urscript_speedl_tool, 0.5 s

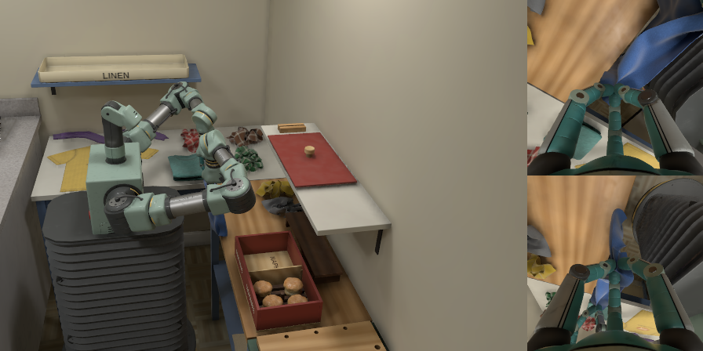R -130 1000 1626, 4 99 14, -100 5 -1, 3, tips 0 -6 145, 10 7 146, -9 4 146. L -166 999 1783, 10 99 -11, -13 -9 -99, 0, tips 0 6 147, 6 -7 146, -5 -3 145. Base. Camera 1156, 2 49 87, 100 -4 0

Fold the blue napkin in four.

speedl(in_tool([-0.016, -0.097, 0.037, 0.08, -0.02, -0.01]), a=5) # right
rq_move(246) # right
set_thumb([0.000, 0.000, 0.000]) # right
set_index([0.000, 0.000, 0.000]) # right
set_middle([0.000, 0.000, 0.000]) # right
speedl(in_tool([0.090, -0.036, 0.036, 0.02, 0.09, 0.01]), a=5) # left
rq_move(234) # left
set_thumb([0.000, 0.000, 0.000]) # left
set_index([0.000, 0.000, 0.000]) # left
set_middle([0.000, 0.000, 0.000]) # left
set_base([0.000, 0.000, 0.000])
